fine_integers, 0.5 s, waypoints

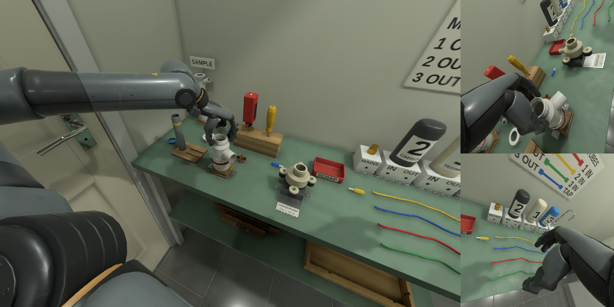R 480 -266 233, 0 0 -100, 87 -49 0, 74, tips 17 1 123, 28 92 125, 6 92 124, -13 40 67. L 507 289 145, -2 1 -100, -85 53 3, 51, tips 17 -13 123, 27 -81 125, 6 -80 125, -13 -40 66. Base. Camera 123 41 484, 66 36 -66, 49 -87 0
48002,-26641,23307,-27073,-15840,8,7380,1653,142,12321,2769,9184,12463,560,9159,12439,-1311,4031,6659,50687,28879,14473,15194,-27328,-392,5057,1664,-1328,12347,2661,-8051,12473,560,-8018,12465,-1309,-4003,6644,0,0,0

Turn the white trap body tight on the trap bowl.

48034,-26664,23280,-27075,-15842,3,7373,1665,150,12324,2790,9196,12456,560,9099,12440,-1320,4024,6608,50827,28805,14634,26243,-17297,-273,5050,1657,-1291,12349,2701,-8120,12472,560,-8052,12463,-1313,-4003,6655,1,0,-1
